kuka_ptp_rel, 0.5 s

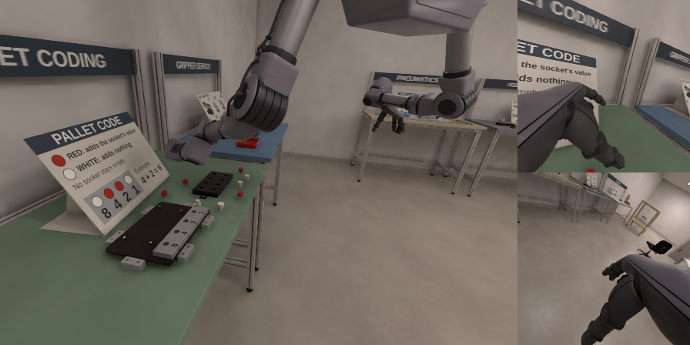R joints -11 25 103 -13 -99 113, 330 -511 1060, 12 -4 -99, -31 -95 0, 96, tips 15 -12 123, 26 105 124, 5 106 125, -16 106 122, -40 102 103. L joints -9 23 78 79 6 -2, 492 425 986, 74 -35 -58, -59 -74 -31, 62, tips 15 6 124, 25 -98 125, 5 -44 74, -11 -40 66, -27 -38 59. Torso joints 729. Base. Camera -431 597 1301, 81 -44 -39, -46 -89 6

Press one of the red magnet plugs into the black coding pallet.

L: PTP_REL {A1 -1.06, A2 -4.39, A3 0.71, A4 18.57, A5 15.49, A6 -11.27}
L: GRIP(62.1)
